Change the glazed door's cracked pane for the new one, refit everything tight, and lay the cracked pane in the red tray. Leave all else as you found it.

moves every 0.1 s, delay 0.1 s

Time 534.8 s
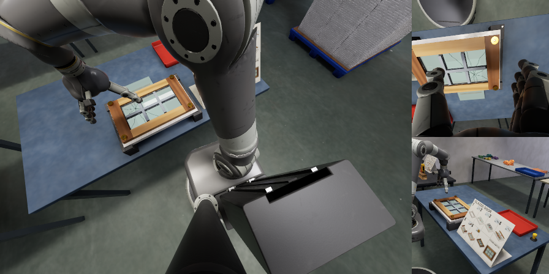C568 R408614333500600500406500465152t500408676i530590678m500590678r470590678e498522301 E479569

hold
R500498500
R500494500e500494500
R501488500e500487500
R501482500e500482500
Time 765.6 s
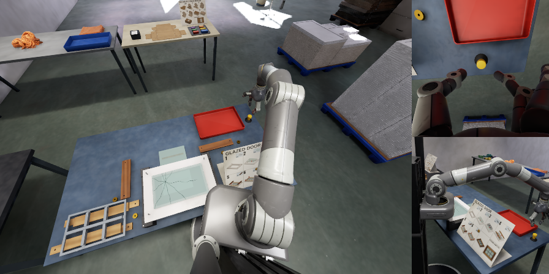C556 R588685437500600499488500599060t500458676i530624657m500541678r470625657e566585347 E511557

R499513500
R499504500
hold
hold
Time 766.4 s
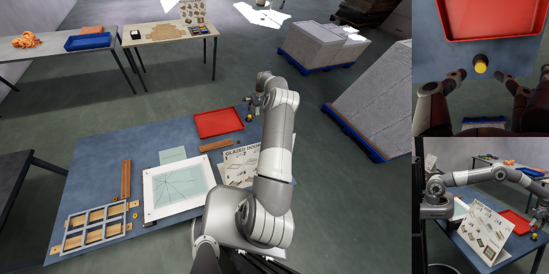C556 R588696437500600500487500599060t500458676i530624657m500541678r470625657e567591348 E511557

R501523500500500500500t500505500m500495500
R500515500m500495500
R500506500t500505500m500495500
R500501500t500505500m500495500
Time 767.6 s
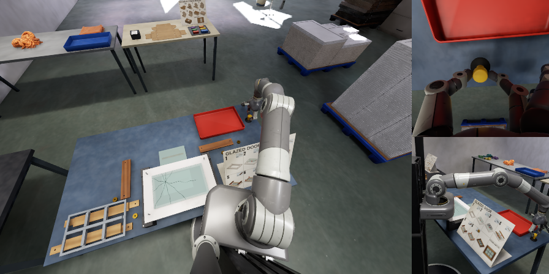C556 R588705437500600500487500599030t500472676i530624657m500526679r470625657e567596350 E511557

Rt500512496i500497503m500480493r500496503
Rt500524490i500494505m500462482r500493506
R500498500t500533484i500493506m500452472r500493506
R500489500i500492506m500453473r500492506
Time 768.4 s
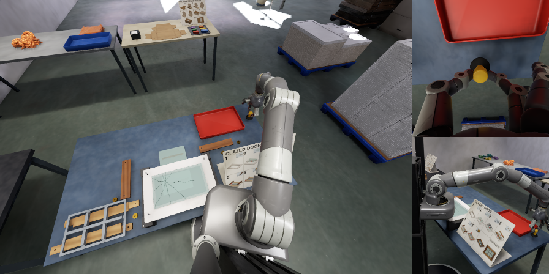C556 R586691435500600500487500599025t500475675i530610668m500523678r470610669e566583346 E511557

R471482468499499500500i500492505r500492505
R465489463i500492505r500492505
R462489460499499500500i500492504
R460488457499498500500
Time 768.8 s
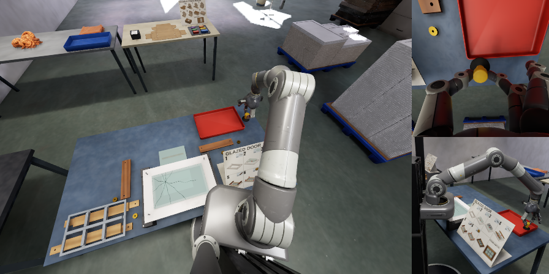C556 R571684419500600500486500599025t500475675i530600674m500523678r470600674e559562337 E511557

R460488456i500496502r500499500
R460489457499499500500i500497501
R460489457499499501500e486470473
R460488457499499501500i500498501r500498501e487473473
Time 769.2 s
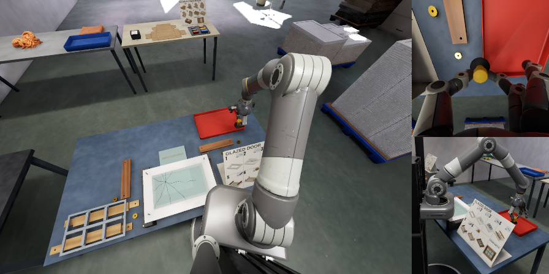C556 R552679400500600501484499599025t500475675i530595676m500523678r470599675e551546324 E511557

R460488457499499500500
R459488457499498500500
R459489457
R460489456499499500500
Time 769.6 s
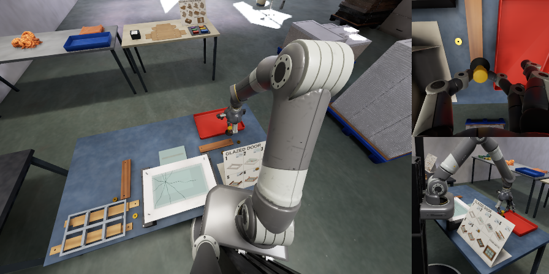C556 R534674381500600501482499598025t500475675i530595676m500523678r470597676e543535311 E511557

R460488457499499500500
R460488457499499500500
R460489457499498501500
R460489457
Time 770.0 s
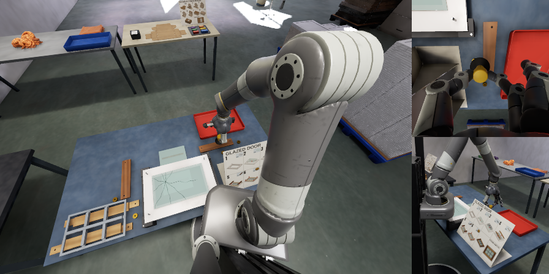C556 R516669362500600501480499598025t500475675i530595676m500523678r470597676e537527297 E511557

R460488457499499500500
R460488457
R460489457499499500500
R460489457499498500500
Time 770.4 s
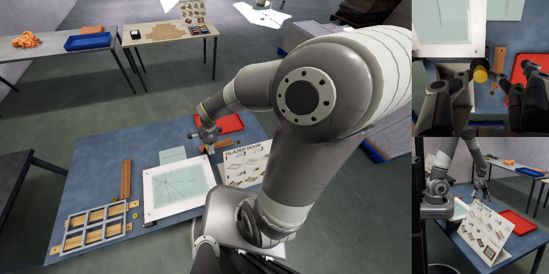C556 R497664343500600501478499598025t500475675i530595676m500523678r470597676e532523284 E511557

R459489457
R459489457499499501500
R460489457498498501500
R460488458
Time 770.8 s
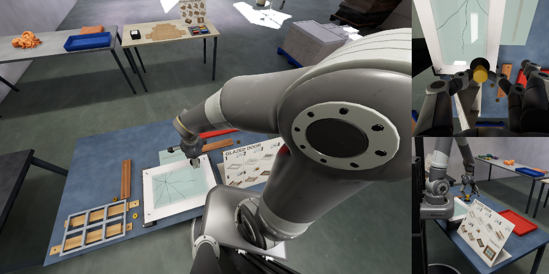C556 R479659324500600500476500597025t500475675i530595676m500523678r470597676e530521275 E511557

R459488458499499501500
R463498462
R472516470499499500500
R482526482
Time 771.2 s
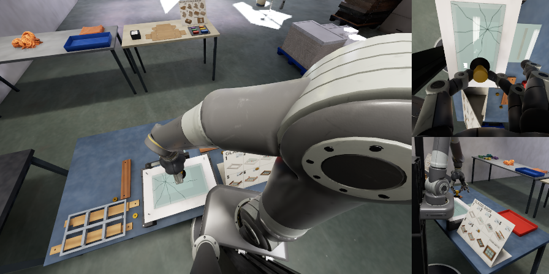C556 R463659307501600500474500597025t500475675i530595676m500523678r470597676e526522275 E511557

R492527493
R499520498
hold
hold
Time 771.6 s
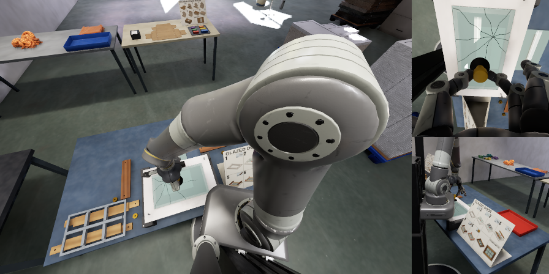C556 R461668305501600499474501597025t500475675i530595676m500523678r470597676e521524281 E511557

hold
hold
R500511501501500501500
R500523501502500501500
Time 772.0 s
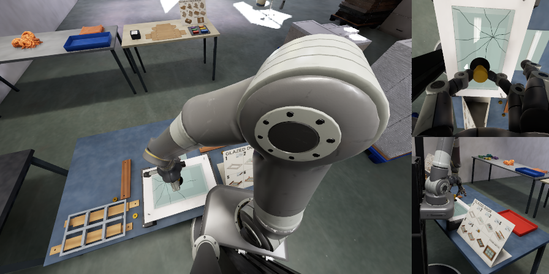C556 R461669305500600500474500597025t500475675i530595676m500523678r470597676e520524282 E511557

R500530500502500501500
R500530500502500501500
R500525500
R500519500
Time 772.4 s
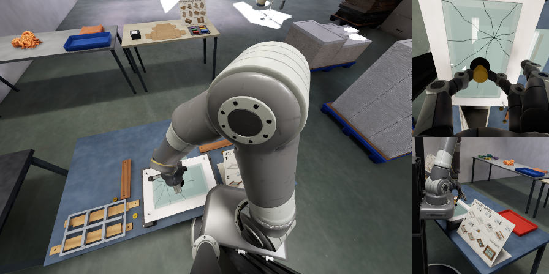C556 R461682305499600502474498597025t500475675i530595676m500523678r470597676e511529289 E511557

R500513500
R501508500
R501504500
hold
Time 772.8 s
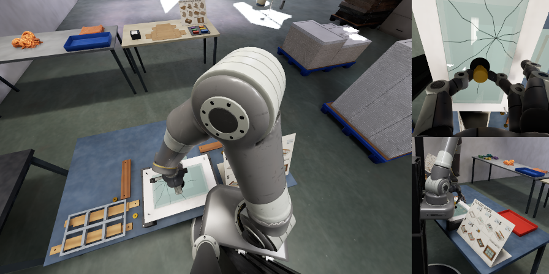C556 R460686306499600503474497597025t500475675i530595676m500523677r470597676e508531291 E511557

hold
R500499500
R500496500
R500492500
R501486499
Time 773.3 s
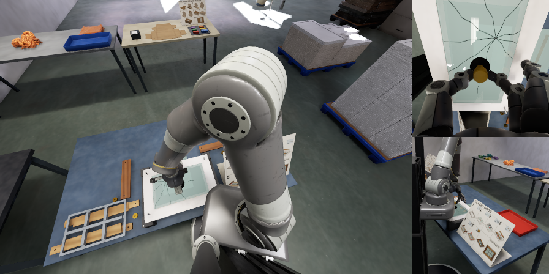C556 R461685305499600502474497597025t500475675i530595676m500523678r470597676e510530289 E511557

R501480500
R500476500
R499475500
R500479500
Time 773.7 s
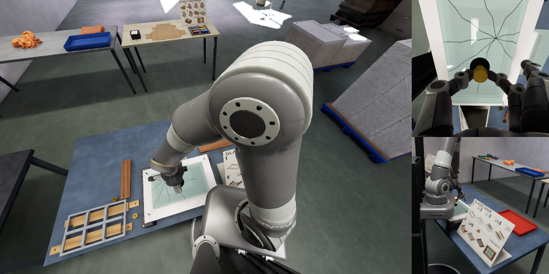C556 R461676305499600503474497597025t500475675i530595676m500523678r470597676e516526284 E511557

R500489500
R500496500
hold
hold
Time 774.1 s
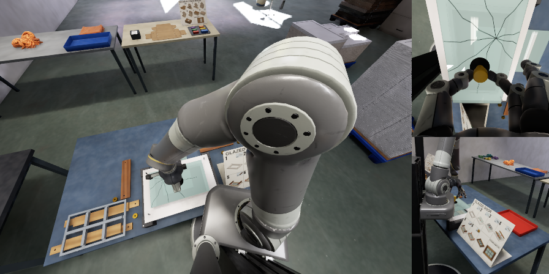C556 R461673305499600503474497597025t500475675i530595676m500523678r470597676e518525282 E511557

R501488501
R502478504
R508475517
R516478530
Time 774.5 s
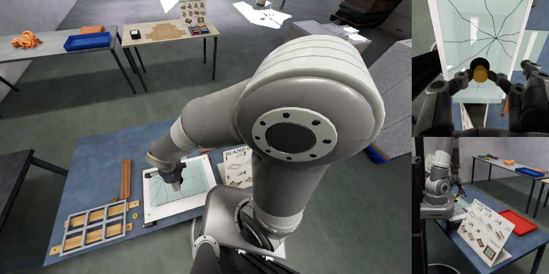C556 R462667307499600503474497597025t500475675i530595676m500523678r470597676e523523279 E511557

R520489541
R522499545
R522504545
R522504545
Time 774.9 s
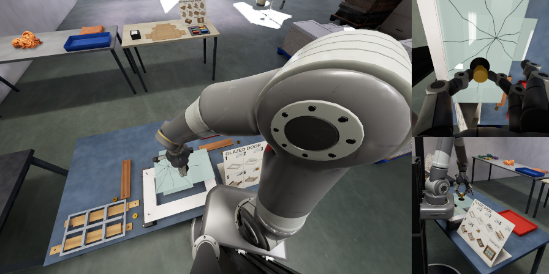C556 R471664325499600502474498597025t500475675i530595676m500523678r470597676e526523283 E511557

R523503545
R523503546
R523504545
R522503544
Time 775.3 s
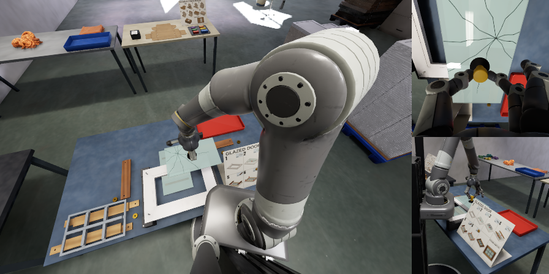C556 R481666345499600502474498597025t500475675i530595676m500523678r470597676e528527293 E511557

R522503545
R522503545
R522503545
R522503545
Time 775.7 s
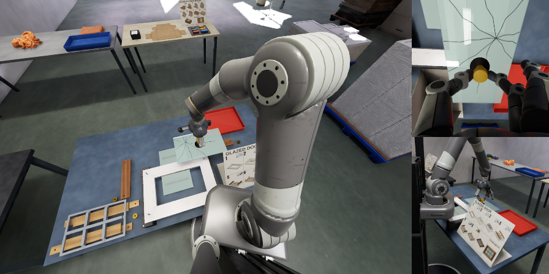C556 R492668365499600502474498597025t500475675i530595676m500523678r470597676e531532305 E511557

R523503545
R523503545
R522503545
R522503545
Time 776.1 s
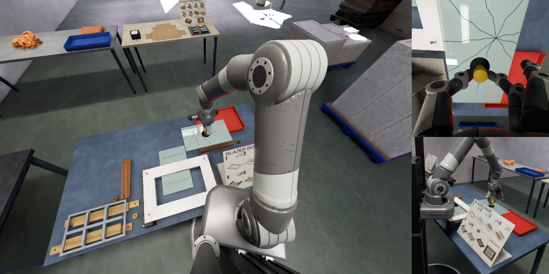C556 R502671386499600502474498597025t500475675i530595676m500523678r470597676e534539317 E511557

R522503545
R523503545
R523503545
R522503545
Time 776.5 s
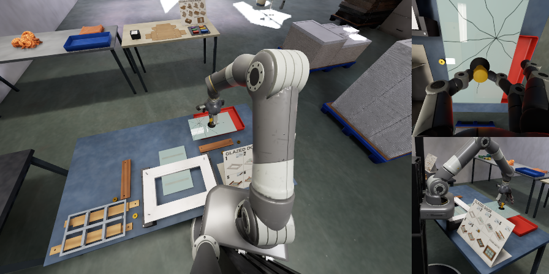C556 R512673406499600502474498597025t500475675i530595676m500523678r470597676e538549328 E511557

R522504545502500500500t500531486r500499500
R521506543
R518516535
R513526525r500499500
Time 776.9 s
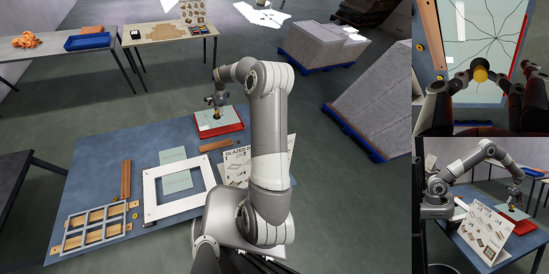C556 R522676425499600503474497597025t500475675i530595676m500523678r470596676e541563339 E511557

R506528512
R501522503
R499510499
R499501499
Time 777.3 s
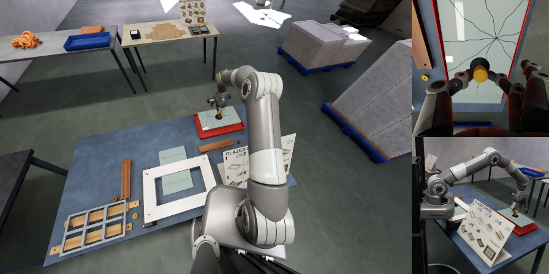C556 R525688430499600503474497597025t500475675i530595676m500523678r470595676e541570344 E511557

hold
hold
hold
hold
R500497499
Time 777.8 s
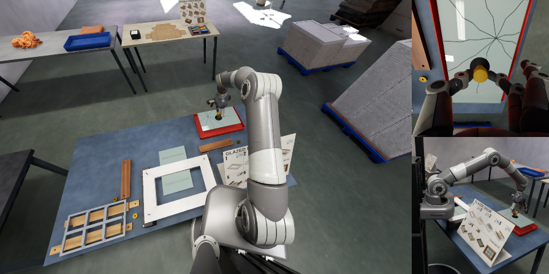C556 R525688430499600503474496597025t500475675i530595676m500523678r470595676e541570344 E511557

hold
hold
hold
R499507499500499500500
R497516499
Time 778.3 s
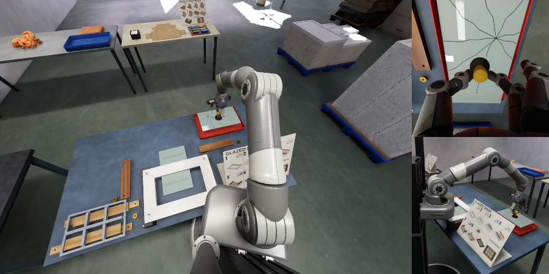C556 R525689430499600504474496596025t500475675i530595676m500523678r470595676e541571344 E511557

R497522499500499501500
R499522500e504514508
R501518499500500500500e504512506
R501513499
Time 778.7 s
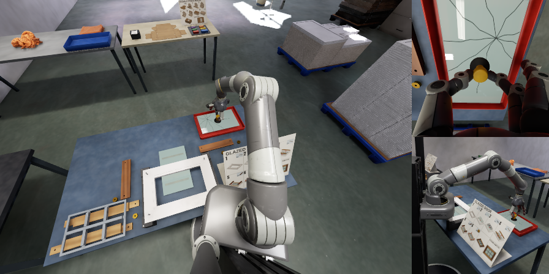C556 R524699430498600503473497596025t500475675i530595676m500523678r470595676e542577347 E511557

R500508499
R500505500
R500501500
hold
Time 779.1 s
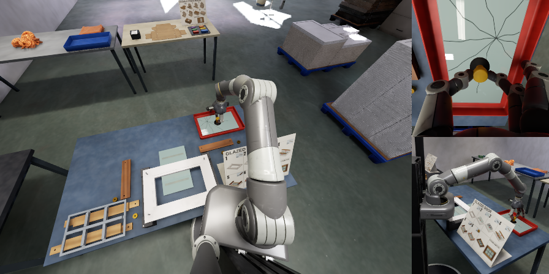C556 R524703430498600503473497596025t500475675i530595676m500523678r470595676e542579348 E511557

hold
hold
R502499496506500502500
R503500493513500504500
